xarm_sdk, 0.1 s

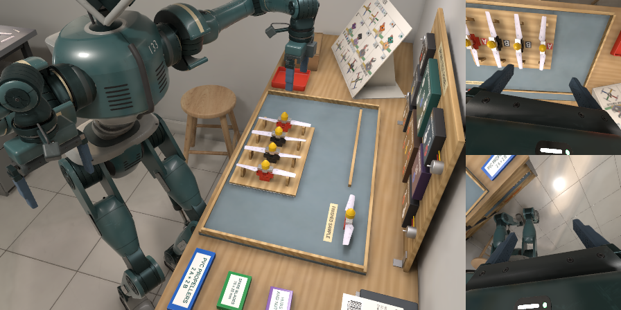R 280 -302 1059, 0 0 -100, 4 -100 0, 110. L 305 416 987, -1 -1 -100, -28 96 0, 110. Base. Camera 910 -468 1589, -54 54 -65, 73 69 -3
right.set_servo_cartesian([280.4, -302.0, 1059.1, 180.0, 0.0, 2.4])
right.set_gripper_position(850)
left.set_servo_cartesian([305.0, 415.6, 986.7, -179.8, -0.6, -163.7])
left.set_gripper_position(848)
base.move(0.0, 0.0, 0.0)

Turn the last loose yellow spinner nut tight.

finish()
